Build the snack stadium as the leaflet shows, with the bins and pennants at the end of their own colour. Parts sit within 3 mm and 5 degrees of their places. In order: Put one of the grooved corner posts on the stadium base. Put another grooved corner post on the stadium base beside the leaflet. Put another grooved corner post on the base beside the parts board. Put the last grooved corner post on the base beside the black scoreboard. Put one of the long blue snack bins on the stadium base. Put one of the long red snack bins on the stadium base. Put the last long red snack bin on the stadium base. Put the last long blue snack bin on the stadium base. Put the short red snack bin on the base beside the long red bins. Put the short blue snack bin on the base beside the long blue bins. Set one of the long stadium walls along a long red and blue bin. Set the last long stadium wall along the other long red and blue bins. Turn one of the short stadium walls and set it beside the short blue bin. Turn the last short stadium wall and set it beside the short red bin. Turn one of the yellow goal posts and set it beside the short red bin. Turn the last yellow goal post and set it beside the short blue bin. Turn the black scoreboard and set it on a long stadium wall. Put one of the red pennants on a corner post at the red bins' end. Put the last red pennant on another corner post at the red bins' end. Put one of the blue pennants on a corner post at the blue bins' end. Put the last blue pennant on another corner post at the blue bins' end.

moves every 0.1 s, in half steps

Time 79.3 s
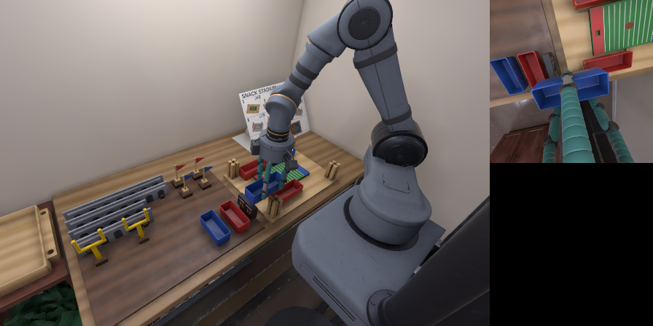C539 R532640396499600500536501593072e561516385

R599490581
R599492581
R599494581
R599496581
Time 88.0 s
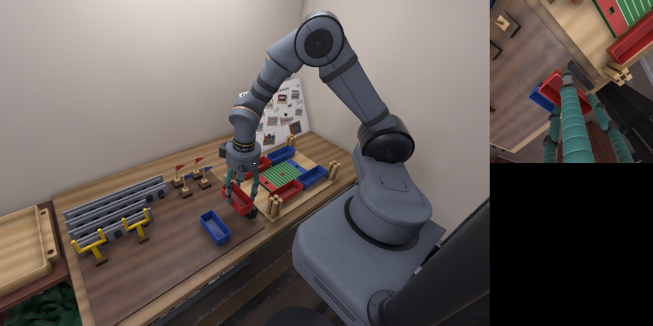C539 R508646393499600500578500562072e541525385

R566486608
R569502611
R566514608
R559522597
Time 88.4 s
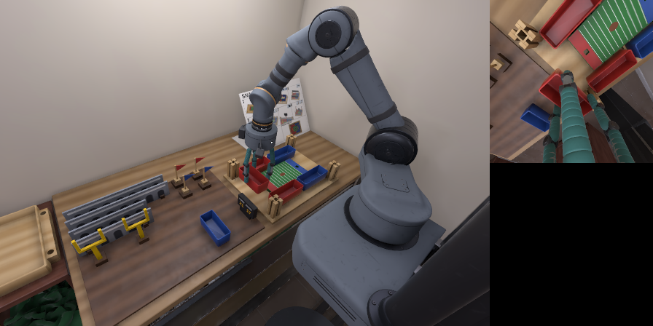C539 R522646417500600499579501562072e552525398

R538534566
R518542531
R504528508503498500500
R500510500
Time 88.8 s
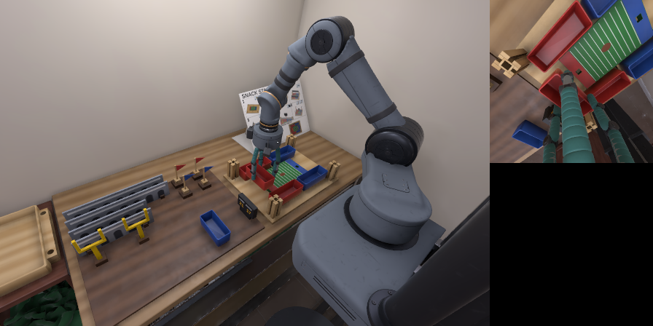C539 R528653426500600500578500562072e553530406

Re507506495
hold
hold
R497518500499500502500
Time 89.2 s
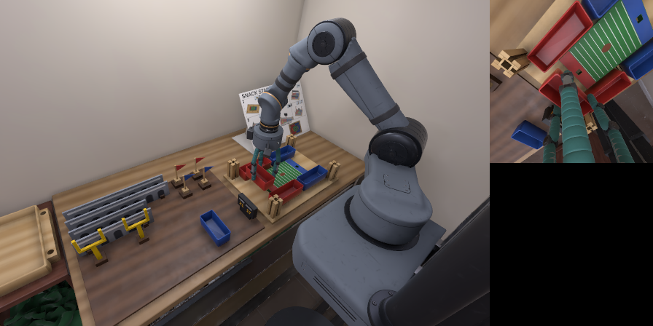C539 R528653426500600500578500562072e553531405

R497536500
R499544502
R500542500502502501500
R500532500
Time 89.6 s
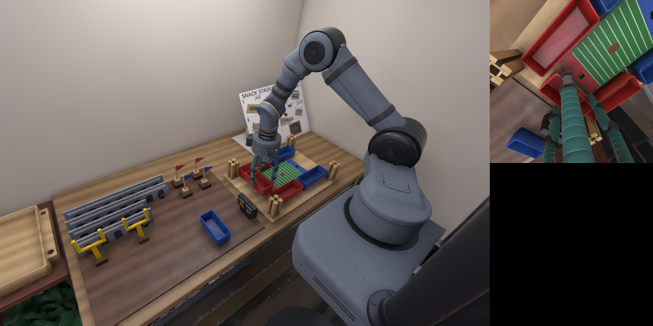C539 R527662426500600500579500562072e550537408

R500520500
R500514500
R500514500
hold
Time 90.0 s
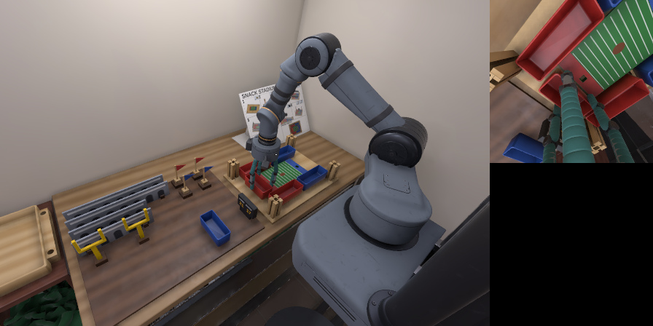C539 R527666426499600500579501562072e549540409

hold
hold
hold
R500500500500500500516
hold
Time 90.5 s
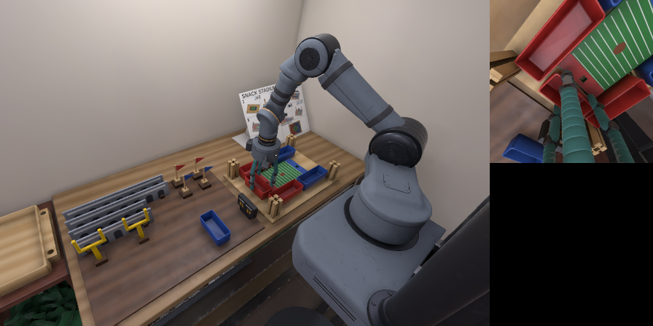C539 R527666426499600500579501562073e549540409

hold
hold
hold
hold
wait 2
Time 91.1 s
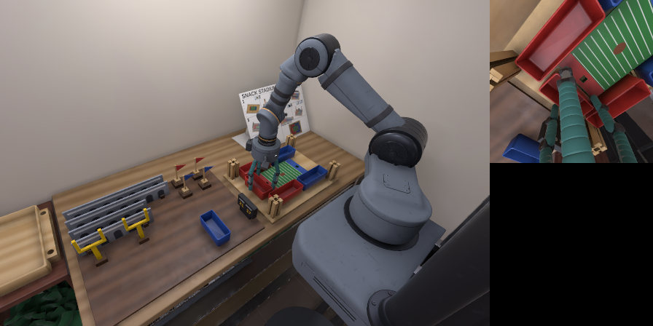C539 R527666426499600500579501562088e549540409

R498478499
R497454495
R481436476500508500500
R463432453500518500500
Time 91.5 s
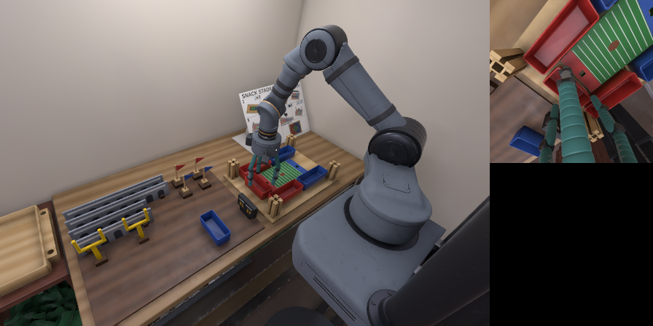C539 R526657424499600500580501560088e551534405

R445448432498532499500
R434468418498544499500
R429484411500552497500
R427492410498556499500
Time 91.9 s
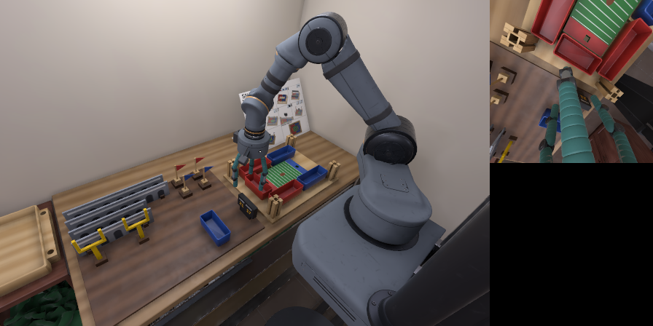C539 R512649407499600501595500533088e543527393

R429496411498560499500e455506448
R429500411500560500500e456514447
R430504409500558500500
R430508412499554502500
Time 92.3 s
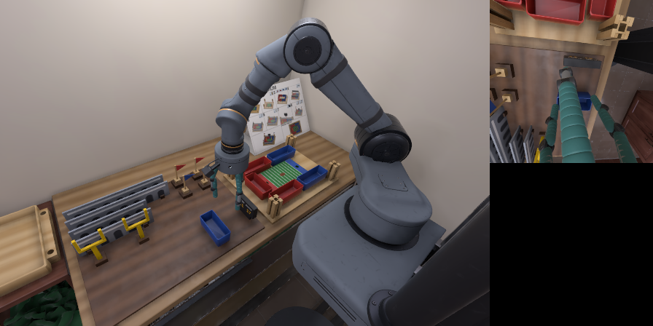C539 R497649388500600501599500488088e533530381

R432518416499544502500
R441528427499532502500
R463536453499518502500
R484536481499508502500
